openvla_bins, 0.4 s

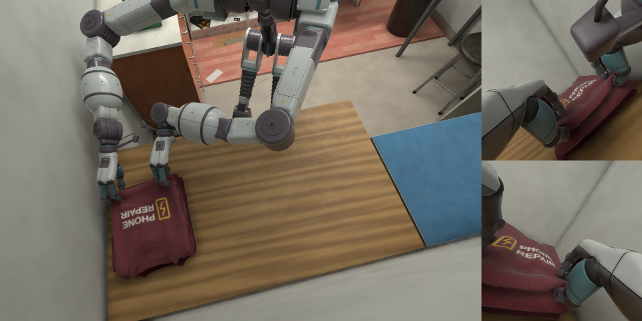R -483 132 980, 4 81 59, -5 59 -81, 26, tips 21 35 153, 30 81 155, 6 81 154. L -305 70 998, 5 80 60, 3 -60 80, 26, tips 22 -35 153, 30 -82 154, 5 -82 155. Base. Camera 1801, -5 -40 -92

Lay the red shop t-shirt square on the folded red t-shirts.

128 127 128 128 128 128 70 129 125 128 128 131 128 128 131 128 128 128 127 128 128 128 70 128 130 128 128 125 128 128 125 128 128 128 128
